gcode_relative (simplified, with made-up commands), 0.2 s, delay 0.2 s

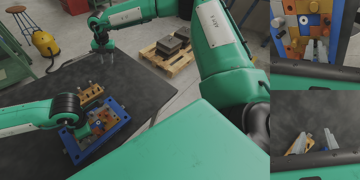R 660 -167 148, 1 1 -100, -50 -87 -1, 45. L 356 53 67, 0 0 -100, -100 0 0, 9. Base. Camera 120 -38 571, 52 -31 -79, -50 -86 0

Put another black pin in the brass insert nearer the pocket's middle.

T2 G91 G1 X-0.4 Y-0.5 Z0.0 A0.0 B0.0 C0.0 S23.7
